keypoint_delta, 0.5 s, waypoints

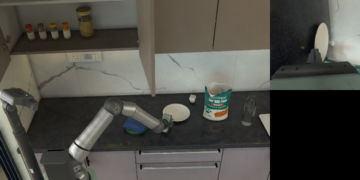R 165 1431 1493, 43 50 75, 25 -87 44, 3. Camera 1452, -3 61 79, 100 5 0

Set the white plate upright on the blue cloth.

R483415489497493506495501501
